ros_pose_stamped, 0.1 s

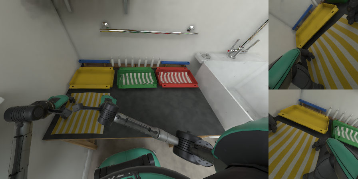R 418 77 28, 9 33 -94, 98 -21 2, 80, tips 15 -1 124, 24 94 126, 6 94 125, -10 40 66, -21 39 59. L 454 256 27, 5 13 -99, -98 21 -2, 80, tips 15 1 124, 24 -94 126, 6 -94 125, -10 -40 66, -22 -39 59. Base. Head -14 42. Camera 156 -20 501, 59 -18 -79, -24 -97 4
right_pose: {position: {x: 0.4179, y: 0.0767, z: 0.0282}, orientation: {x: -0.766, y: -0.619, z: -0.139, w: 0.101}}
right_gripper: {position: 0.0799}
right_thumb: {thumb_x: 0.0148, thumb_y: -0.0006, thumb_z: 0.1245}
right_index: {index_x: 0.0236, index_y: 0.0944, index_z: 0.1255}
right_middle: {middle_x: 0.0062, middle_y: 0.0941, middle_z: 0.1254}
right_ring: {ring_x: -0.0101, ring_y: 0.0401, ring_z: 0.0661}
right_little: {little_x: -0.0215, little_y: 0.0388, little_z: 0.0595}
left_pose: {position: {x: 0.4542, y: 0.2558, z: 0.0274}, orientation: {x: -0.628, y: 0.775, z: 0.033, w: 0.061}}
left_gripper: {position: 0.0799}
left_thumb: {thumb_x: 0.0149, thumb_y: 0.0008, thumb_z: 0.1243}
left_index: {index_x: 0.0239, index_y: -0.0939, index_z: 0.1255}
left_middle: {middle_x: 0.0064, middle_y: -0.0943, middle_z: 0.1252}
left_ring: {ring_x: -0.0103, ring_y: -0.0401, ring_z: 0.0662}
left_little: {little_x: -0.0218, little_y: -0.0394, little_z: 0.0590}
base: {forward: 0.0000, left: 0.0000, turn_left: 0.000}
head: {pan: -0.245, tilt: 0.733}

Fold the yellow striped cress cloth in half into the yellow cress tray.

right_pose: {position: {x: 0.4171, y: 0.0770, z: 0.0179}, orientation: {x: -0.766, y: -0.619, z: -0.139, w: 0.101}}
right_thumb: {thumb_x: 0.0148, thumb_y: -0.0005, thumb_z: 0.1245}
right_index: {index_x: 0.0236, index_y: 0.0946, index_z: 0.1255}
right_middle: {middle_x: 0.0062, middle_y: 0.0949, middle_z: 0.1254}
right_ring: {ring_x: -0.0101, ring_y: 0.0403, ring_z: 0.0663}
right_little: {little_x: -0.0210, little_y: 0.0392, little_z: 0.0591}
left_pose: {position: {x: 0.4544, y: 0.2558, z: 0.0170}, orientation: {x: -0.628, y: 0.775, z: 0.033, w: 0.062}}
left_gripper: {position: 0.0798}
left_thumb: {thumb_x: 0.0150, thumb_y: 0.0007, thumb_z: 0.1243}
left_index: {index_x: 0.0238, index_y: -0.0940, index_z: 0.1255}
left_middle: {middle_x: 0.0063, middle_y: -0.0940, middle_z: 0.1251}
left_ring: {ring_x: -0.0104, ring_y: -0.0404, ring_z: 0.0655}
left_little: {little_x: -0.0213, little_y: -0.0396, little_z: 0.0587}
